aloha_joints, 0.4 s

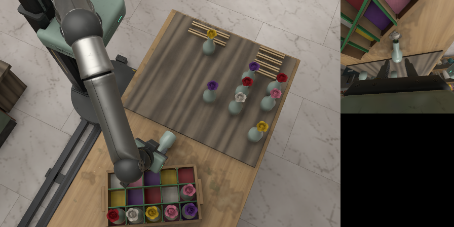R joints 39 49 -7 70 30 82 44, 529 -324 957, 7 51 -85, -99 15 0, 42. Torso joints 519. Base. Camera 665 -517 1946, -14 30 -94, 91 42 0
[0.679, 0.859, -0.123, 1.223, 0.530, 1.439, 0.769, 0.38, 0.519, 0.000, 0.000, 0.000]

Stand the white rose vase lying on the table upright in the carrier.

[0.694, 0.879, -0.115, 1.232, 0.560, 1.425, 0.773, 0.38, 0.519, 0.000, 0.000, 0.000]
